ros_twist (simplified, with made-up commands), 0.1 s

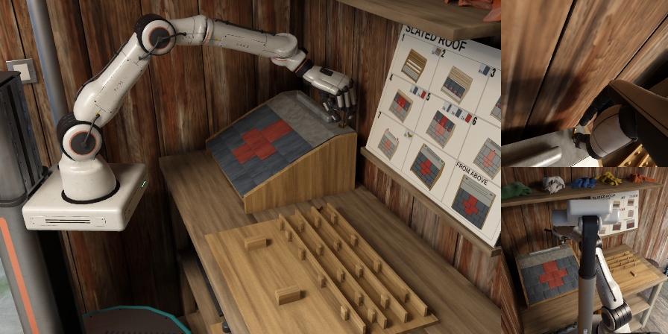R 821 298 254, 23 4 -97, 92 -33 21, 6, tips 21 46 176, 22 85 177, 9 62 105, -14 57 94, -30 56 85. Base. Camera 690 -1356 928, -10 88 -46, 100 9 -4

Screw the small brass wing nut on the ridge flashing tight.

twist: {linear: {x: -0.004, y: 0.004, z: -0.002}, angular: {x: -0.28, y: -0.05, z: 1.20}}
gripper: {position: 0.000}
thumb: {thumb_x: 0.015, thumb_y: 0.130, thumb_z: -0.045}
index: {index_x: 0.020, index_y: -0.132, index_z: -0.050}
middle: {middle_x: 0.002, middle_y: -0.004, middle_z: -0.025}
ring: {ring_x: 0.002, ring_y: -0.001, ring_z: -0.021}
little: {little_x: 0.000, little_y: 0.000, little_z: -0.029}
cmd_vel: {linear: {x: 0.000, y: 0.000}, angular: {z: 0.00}}
